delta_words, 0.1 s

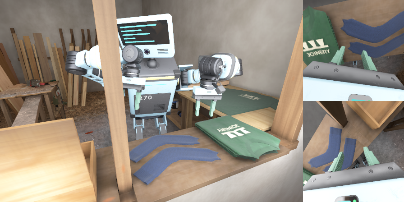R -102 228 588, -13 97 -18, -95 -7 30, 61. L 230 283 612, -3 100 1, -100 -3 4, 52. Base. Camera 477, -1 34 94, 100 3 0

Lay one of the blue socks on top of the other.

R right 27 down 34 near 37 tipnear 3 cw 6 tipleft 1 close 8 L right 28 down 37 near 24 tipnear 1 cw 2 close 9 B500500500
